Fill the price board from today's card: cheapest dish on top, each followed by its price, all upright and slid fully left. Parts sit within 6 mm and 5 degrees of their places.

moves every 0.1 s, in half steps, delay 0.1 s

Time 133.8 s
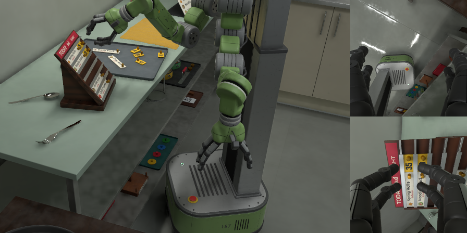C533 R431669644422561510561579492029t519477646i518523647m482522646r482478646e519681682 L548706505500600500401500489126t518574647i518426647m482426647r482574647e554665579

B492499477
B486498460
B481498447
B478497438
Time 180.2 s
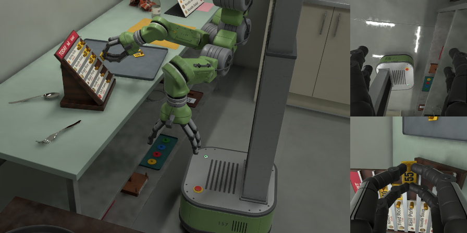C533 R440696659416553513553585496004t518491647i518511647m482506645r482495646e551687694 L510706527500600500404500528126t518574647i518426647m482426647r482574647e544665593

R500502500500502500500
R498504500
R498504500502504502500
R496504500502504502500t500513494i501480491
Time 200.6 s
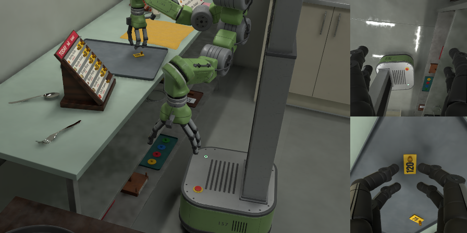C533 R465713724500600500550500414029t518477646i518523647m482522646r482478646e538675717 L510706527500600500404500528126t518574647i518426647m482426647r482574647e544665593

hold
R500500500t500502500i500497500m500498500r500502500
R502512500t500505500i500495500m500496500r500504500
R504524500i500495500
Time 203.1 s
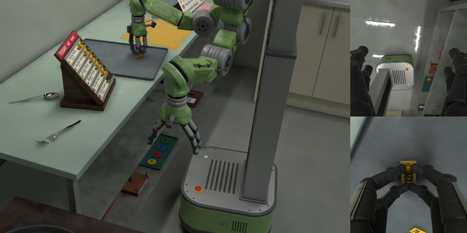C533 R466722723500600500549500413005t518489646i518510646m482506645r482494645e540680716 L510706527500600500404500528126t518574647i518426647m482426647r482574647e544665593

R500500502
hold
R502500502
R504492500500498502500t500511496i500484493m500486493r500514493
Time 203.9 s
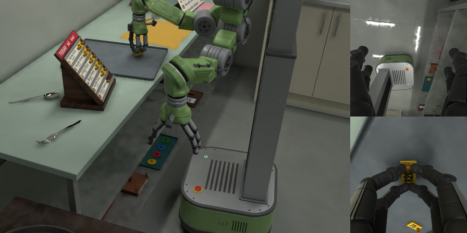C533 R466718721494600502554505416005t518489646i518510646m482505645r482494645e543680715 L510706527500600500404500528126t518574647i518426647m482426647r482574647e544665593

R487462413515460539500
R484478399517462539500
R482490393517464539500
R478496393517468537500
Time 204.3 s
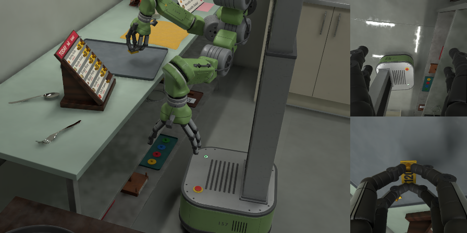C533 R462709704466594508571531437005t518490646i518510646m482505645r482495645e552684709 L510706527500600500404500528126t518574647i518426647m482426647r482574647e544665593

R478498393519470537500
R478498395523470536500
R478498395525470536500
R478500401529472538500
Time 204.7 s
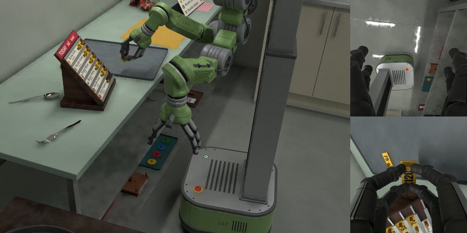C533 R456708680440579511571559461005t518490646i518510646m482505645r482495645e558688704 L510706527500600500404500528126t518574647i518426647m482426647r482574647e544665593

R481504409531474538500
R484508429529478532500
R491510457520484523500
R497508482511492513500
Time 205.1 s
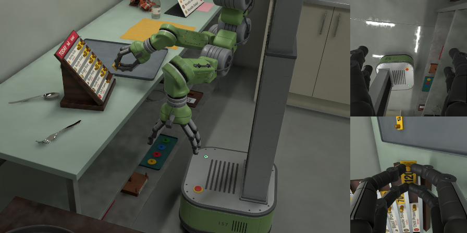C533 R451708660420558513557581490005t518490646i518510646m482505645r482495645e559690700 L510706527500600500404500528126t518574647i518426647m482426647r482574647e544665593

R500504496
hold
hold
hold
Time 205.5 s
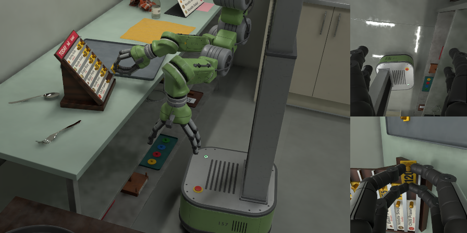C533 R450709658416553513553585496005t518490646i518510646m482505645r482495645e560690699 L510706527500600500404500528126t518574647i518426647m482426647r482574647e544665593

hold
R500500500
R498504500502502502500
R498506500504504502500
R498506500
R496506500
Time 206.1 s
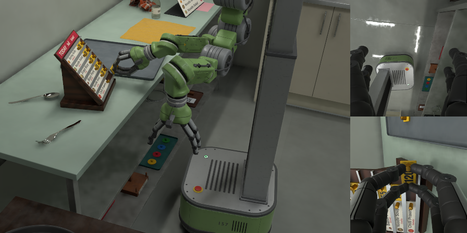C533 R450710657416552515552585497005t518490646i518510646m482505645r482495645e559690699 L510706527500600500404500528126t518574647i518426647m482426647r482574647e544665593

R494506500
R496504502
R500504502500500498500
R502504500
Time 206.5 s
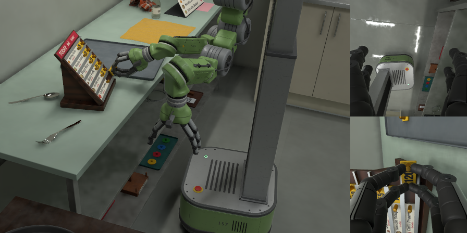C533 R448712657416552516552585497005t518490646i518510646m482505645r482495645e558690698 L510706527500600500404500528126t518574647i518426647m482426647r482574647e544665593

R502502500500500498500
R500500500498500494500
R496498498497500490500
R494498496497498488500t500511495i500482491
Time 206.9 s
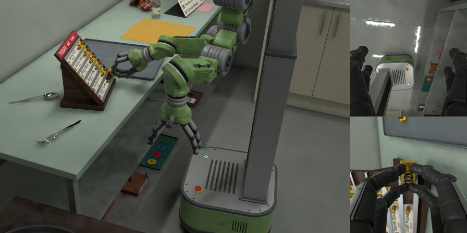C533 R448713657418555515555584496004t518490646i518510646m482505645r482495645e558690697 L510706527500600500404500528126t518574647i518426647m482426647r482574647e544665593

R494496494495496488500
R497496488
R501498482
R500498470498498500500
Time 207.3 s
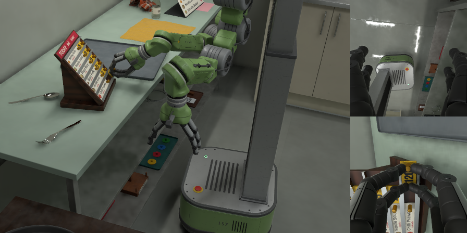C533 R447713655422561513561579495004t518489646i518510646m482505645r482495645e554688695 L510706527500600500404500528126t518574647i518426647m482426647r482574647e544665593

R499498462496496500500
R499500458496496500500
R499498460
R500496470
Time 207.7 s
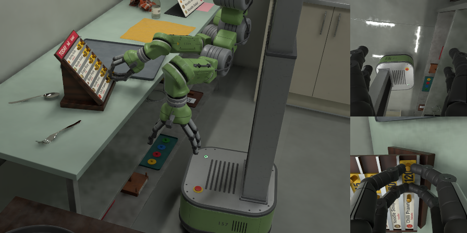C533 R446713647421561510561579495004t518489646i518510646m482505645r482495645e552687692 L510706527500600500404500528126t518574647i518426647m482426647r482574647e544665593

R501496484
R504496494
hold
hold
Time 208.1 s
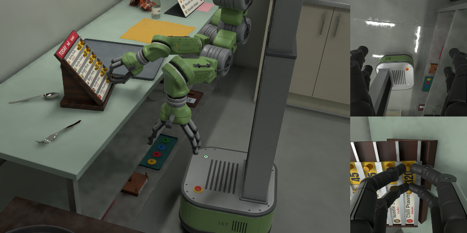C533 R446713643421561510561579495005t518489646i518510646m482505645r482495645e551686689 L510706527500600500404500528126t518574647i518426647m482426647r482574647e544665593

Rt500508497i500486494m500488495r500512495
Rt500503499i500495498m500496498r500504498
R506496502t500499500i500501500m500501500r500499500
R506494502i500501500m500501500r500499500
R510492501t500499500i500502500m500502500r500498500
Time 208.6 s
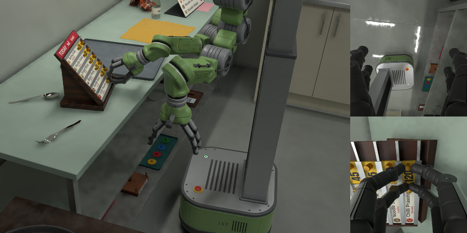C533 R446713643421561509561579495008t518488647i518512646m482507646r482493646e551686690 L510706527500600500404500528126t518574647i518426647m482426647r482574647e544665593

R514490499t500498500i500502500m500502500r500498500
R516488499t500494500i500506500m500508500r500492500
R518486501t500489500i500511500m500514501r500486501
R529478508t500485500i500516500m500519501r500482501
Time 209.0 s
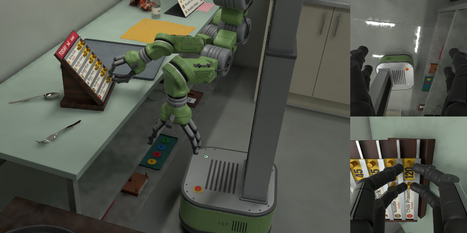C533 R449710642421561509561579495016t518483647i518516646m482512646r482488646e552686690 L510706527500600500404500528126t518574647i518426647m482426647r482574647e544665593

R540468519t500483500i500518500m500520501r500480501
R540468545t500485500i500516500m500517500r500483500
R534474572t500492500i500510500m500511500
R527478588r500494500
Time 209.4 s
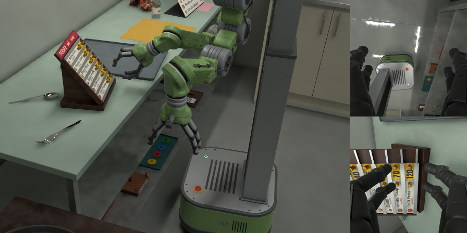C533 R456704649421561509561579495055t518464647i518535646m482534647r482466647e557688694 L510706527500600500404500528126t518574647i518426647m482426647r482574647e544665593

R523480592t500499500
R523480592
R525482588m500501500
R520484575
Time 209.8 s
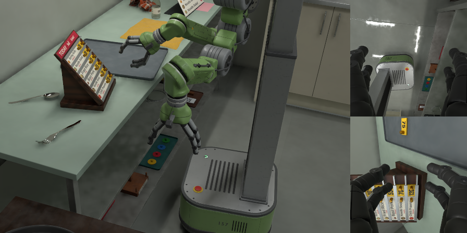C533 R462700671421561509561579495059t518462647i518538646m482537647r482463647e569690708 L510706527500600500404500528126t518574647i518426647m482426647r482574647e544665593

R517488561
R511490543
R508494525
R505498512
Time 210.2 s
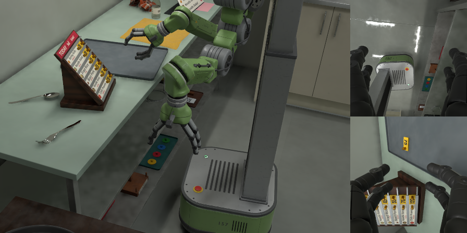C533 R464698680421561509561579495060t518462647i518538646m482538647r482462647e573690712 L510706527500600500404500528126t518574647i518426647m482426647r482574647e544665593

R502498504
hold
hold
hold
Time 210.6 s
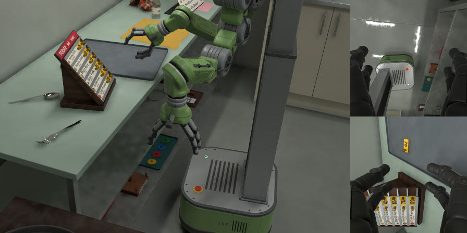C533 R465698681421561509561579495060t518462647i518538646m482538647r482462647e574690712 L510706527500600500404500528126t518574647i518426647m482426647r482574647e544665593

hold
hold
hold
hold
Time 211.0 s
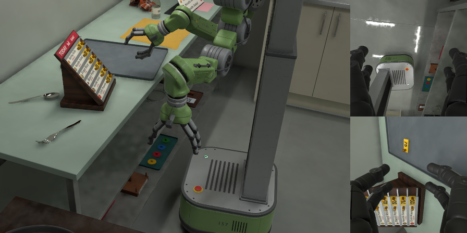C533 R465698681421561509561579495060t518462647i518538646m482538647r482462647e574690712 L510706527500600500404500528126t518574647i518426647m482426647r482574647e544665593

done
